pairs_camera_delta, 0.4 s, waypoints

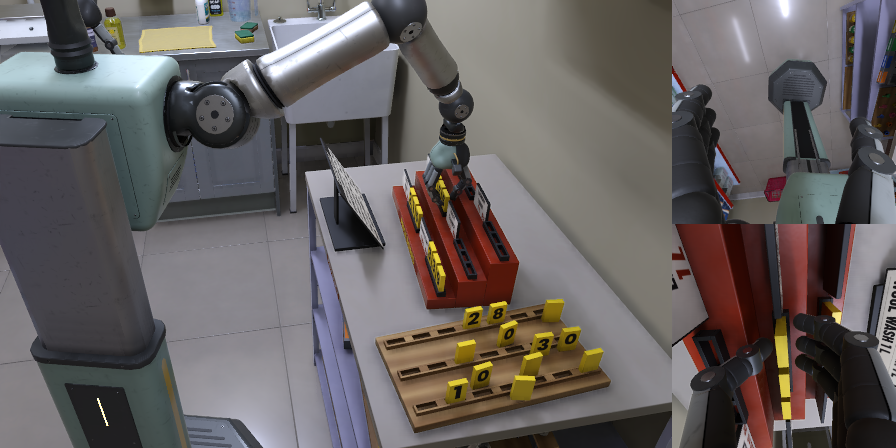R 268 -72 1429, 0 82 57, -100 5 -7, 22, tips 0 -20 145, 23 18 147, 0 19 146, -23 18 147. L -553 -364 1319, 0 82 57, 100 5 -8, 126, tips 0 76 145, 23 -74 147, 0 -74 147, -23 -74 147. Base. Camera 890, 0 -82 -57

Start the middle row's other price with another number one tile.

R: position x=+0 y=-4 z=-3 grip=-2 thumb thumb_x=+0 thumb_y=+1 thumb_z=+0 index index_x=+0 index_y=+1 index_z=+0 middle middle_x=+0 middle_y=+0 middle_z=+0 ring ring_x=+0 ring_y=+1 ring_z=+0 | L: position x=+0 y=+0 z=+0 rotation rx=+0.1 ry=+0.0 rz=-0.1
